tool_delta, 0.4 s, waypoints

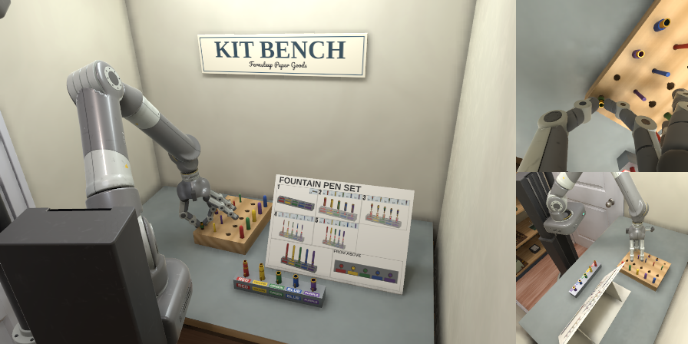R -251 793 1198, 7 100 1, 98 -7 18, 6, tips 0 -17 175, 30 118 162, 0 12 177, -30 119 162. Base. Camera 875, -3 45 89, 100 6 0

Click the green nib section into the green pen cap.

R484506449500501491494t500509497i500487509m500488495r500487509 B500500500
